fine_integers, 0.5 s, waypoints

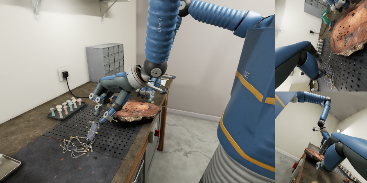R 570 -57 72, 5 70 -71, 6 71 71, 49, tips 27 38 198, 37 112 200, 7 112 200, -22 113 194. L 698 239 100, 40 48 -78, -82 56 -8, 20, tips 27 -43 198, 28 -106 200, 11 -70 120, -18 -64 107. Camera 370 699 439, 31 -87 -39, -94 -33 0
57032,-5695,7178,1163,28763,11897,4867,2677,3750,19780,3678,11172,19965,708,11242,19959,-2178,11288,19370,69788,23934,10034,-11933,21902,3210,1951,2656,-4292,19800,2815,-10637,19967,1076,-7029,11991,-1842,-6444,10682

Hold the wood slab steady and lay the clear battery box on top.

57397,-3561,5237,1187,28744,11897,3938,2638,4247,19786,3675,10775,19966,707,10802,19960,-2179,10847,19371,70833,25245,7791,-12438,21719,3327,2009,2669,-4264,19804,2811,-10728,19978,1067,-6992,11969,-1838,-6449,10644
